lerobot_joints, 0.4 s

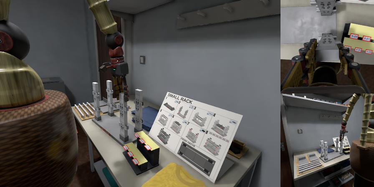R joints -1 -6 44 114 2 19 -8, 448 8 284, 14 1 -99, 12 -99 1, 41. Torso joints 424. Base. Camera 108 -614 514, 56 78 -29, 81 -58 1
{"j1.pos": -0.6, "j2.pos": -6.0, "j3.pos": 44.3, "j4.pos": 114.3, "j5.pos": 1.6, "j6.pos": 19.2, "j7.pos": -7.5, "grip.pos": 31, "t1.pos": 424.3, "forward.pos": 0.0, "left.pos": 0.0, "turn_left.pos": 0.0}

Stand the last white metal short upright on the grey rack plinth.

{"j1.pos": -0.7, "j2.pos": -5.9, "j3.pos": 44.3, "j4.pos": 114.2, "j5.pos": 1.5, "j6.pos": 19.3, "j7.pos": -7.4, "grip.pos": 50, "t1.pos": 424.3, "forward.pos": -0.1, "left.pos": 0.1, "turn_left.pos": 0.0}
